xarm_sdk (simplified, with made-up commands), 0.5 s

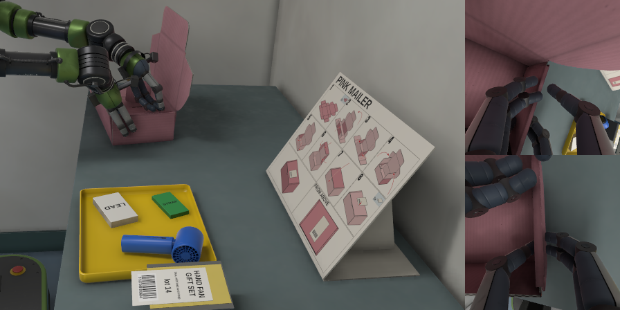R 474 -98 47, 44 11 -89, 11 -99 -7, 4, tips 0 -11 142, 12 10 144, -12 10 144. L 553 -87 102, 47 -34 -82, 30 -81 51, 10, tips 0 16 145, 12 -16 147, -12 -6 140. Base. Camera 293 -1364 584, 32 85 -43, 94 -32 9
right.set_servo_cartesian([474.2, -98.2, 46.7, -175.5, -26.7, 4.4])
right.set_gripper_position(24)
right.move_thumb(0.0, -10.8, 142.1)
right.move_index(11.5, 10.1, 144.2)
right.move_middle(-11.5, 9.6, 144.4)
left.set_servo_cartesian([553.4, -87.4, 102.1, 148.2, -16.4, 30.0])
left.set_gripper_position(67)
left.move_thumb(0.0, 16.1, 145.5)
left.move_index(11.5, -15.6, 146.6)
left.move_middle(-11.5, -6.3, 140.1)
base.move(0.0, 0.0, 0.0)

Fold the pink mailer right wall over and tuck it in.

right.set_servo_cartesian([473.7, -96.4, 40.2, -175.0, -26.0, 4.4])
right.set_gripper_position(0)
right.move_thumb(0.0, 6.2, 133.5)
right.move_index(11.5, -5.8, 138.3)
right.move_middle(-11.5, -7.5, 137.4)
left.set_servo_cartesian([551.2, -87.7, 81.9, 149.0, -16.5, 29.7])
left.set_gripper_position(240)
left.move_thumb(0.0, 15.3, 144.8)
left.move_index(11.5, -15.2, 146.5)
left.move_middle(-11.5, -56.8, 148.5)
base.move(0.0, -0.1, 0.0)
